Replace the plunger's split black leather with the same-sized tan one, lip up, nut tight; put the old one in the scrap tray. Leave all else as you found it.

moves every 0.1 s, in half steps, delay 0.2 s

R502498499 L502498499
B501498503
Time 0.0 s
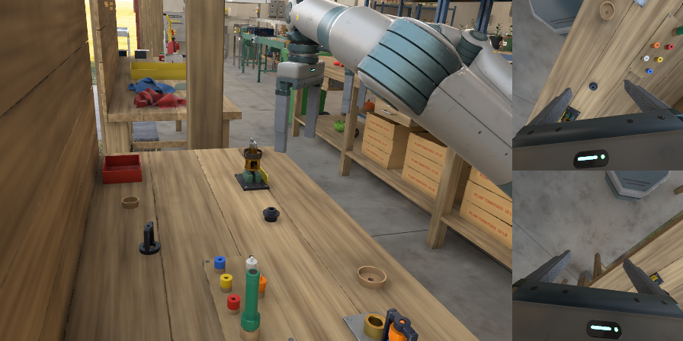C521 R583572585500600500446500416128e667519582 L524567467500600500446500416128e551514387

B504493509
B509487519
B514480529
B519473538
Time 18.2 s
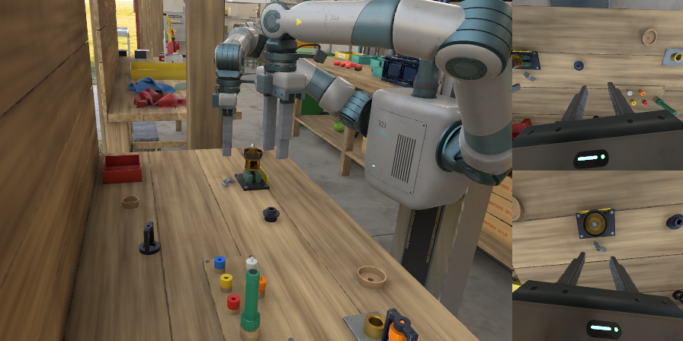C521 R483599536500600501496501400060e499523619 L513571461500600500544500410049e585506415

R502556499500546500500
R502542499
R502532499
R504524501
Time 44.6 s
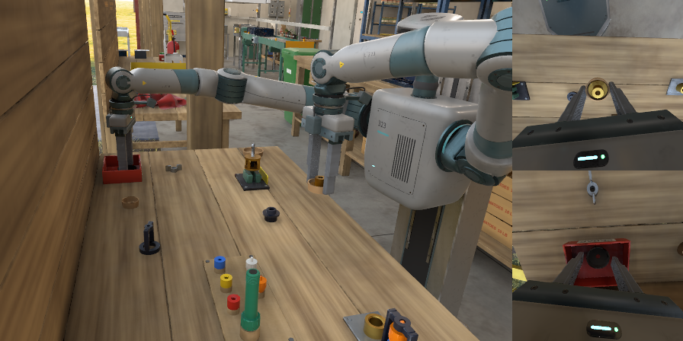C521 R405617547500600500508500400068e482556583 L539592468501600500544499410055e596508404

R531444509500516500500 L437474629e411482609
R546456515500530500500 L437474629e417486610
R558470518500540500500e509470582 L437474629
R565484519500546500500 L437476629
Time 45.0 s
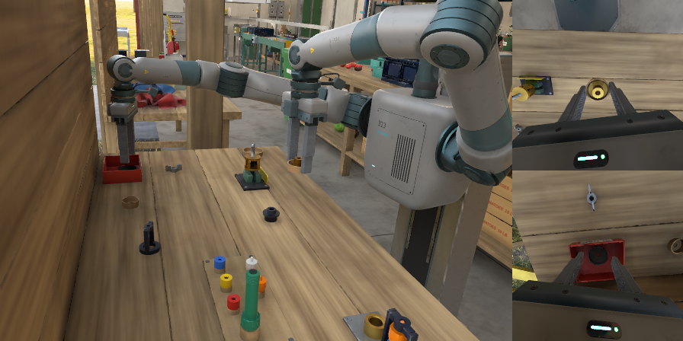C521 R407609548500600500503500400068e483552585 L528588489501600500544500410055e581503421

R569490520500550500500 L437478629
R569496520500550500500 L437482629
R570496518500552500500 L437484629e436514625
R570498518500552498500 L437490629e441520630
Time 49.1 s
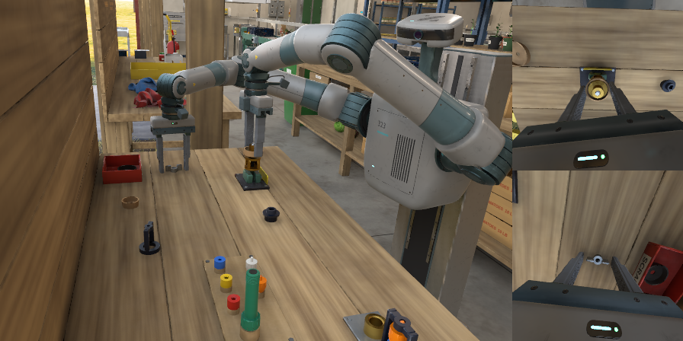C521 R439622558500600500408500461068e491550625 L502599542500600500544500410055e551513474

hold
R502498499500500500460
R502498499500500500460e499496496
R502498499500500500460
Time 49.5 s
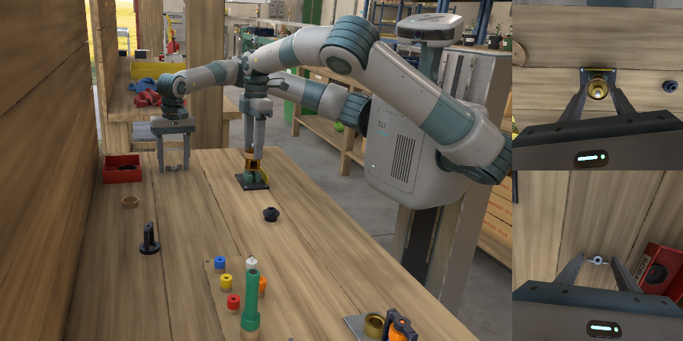C521 R439622558500600500408500461068e491550625 L502601542500600500544500410055e550514474

R502496500500500500490
R502496500500500500490
R502496500500500500490
hold
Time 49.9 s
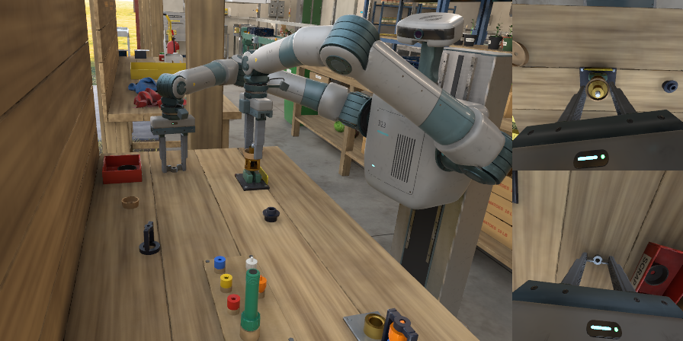C521 R439622558500600500408500461051e491549625 L502601542500600500543500410055e550514474

hold
R502498499
hold
hold
L504500499500500502513
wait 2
L502498499
L502486499500500500540
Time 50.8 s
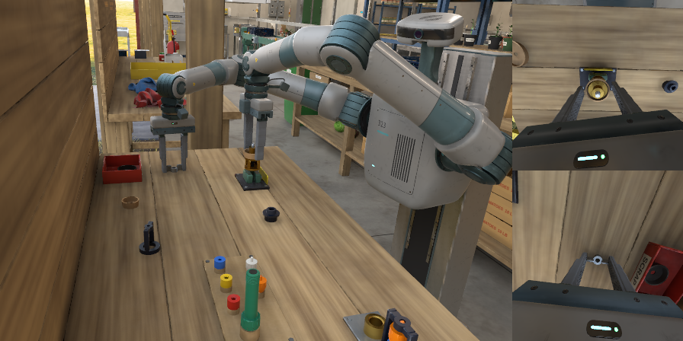C521 R439622558500600500408500461051e491549625 L502601542500600500543500410068e550514474

L502466499500500500540
R502486499 L503434497500500500530
R502464499 L506402493e522468501
R507432497 L517394471e533458481
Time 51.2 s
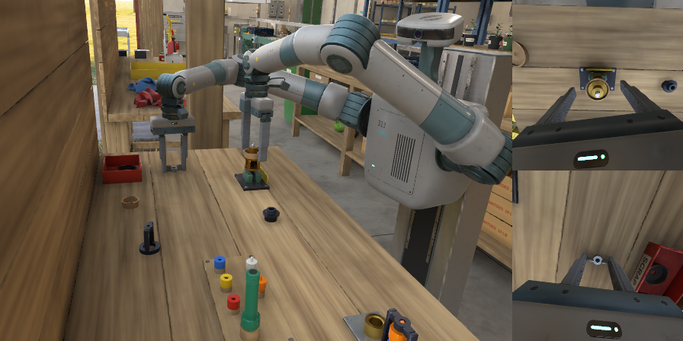C521 R439622558500600500408500461051e491549625 L502599542500600500543500410108e551513474

R517398496 L535412436e541454446
R539382491500498500500 L549440403e546458410
R566380483500494500500 L559466380e549466386
R594394477500486500500 L565480371e553474379
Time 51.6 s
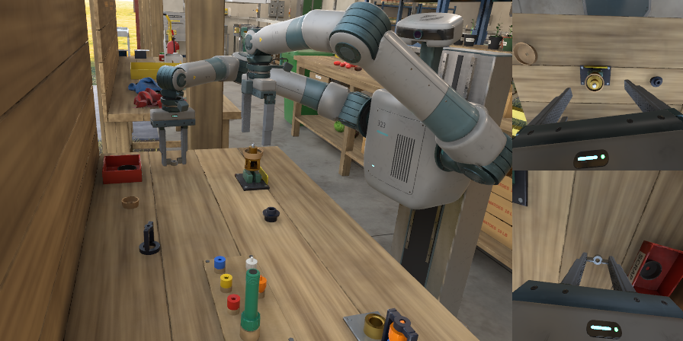C521 R440615557500600500408500461051e492546625 L504585538499600500543500410128e556507471

R613410473500478500500 L567488370e557480378
R626422472500472500500 L568488368e561486379
R631428469500470498500 L568490368e565492380
R635434468500468498500 L566490368e569498383
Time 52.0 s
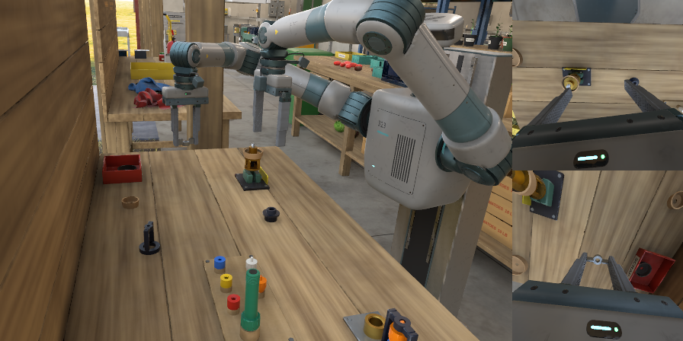C521 R452597554499600500411499455051e496538627 L513581519499600500543501410128e565501451

R637440466500468498500 L566492368e574504386
R641454467500468498500 L565492373e574508394
R644468466500468498500 L560492383e572510404
R639488467500470498500 L551492403
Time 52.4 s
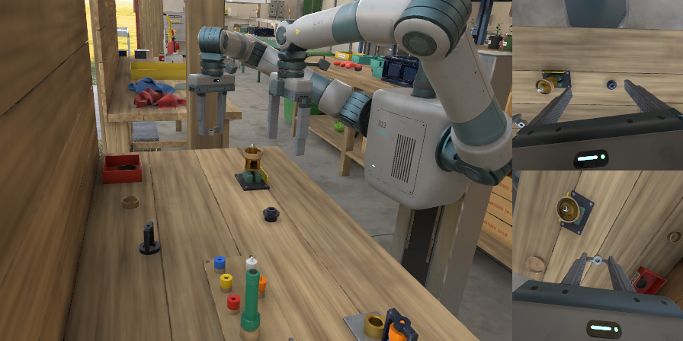C521 R472587549499600500419499441051e499532629 L523579498499600500543501410128e576500432

R626512470500476498500 L538494427
R600528476500482498500 L525496455
R567536485 L514498477
R537532492e496504493
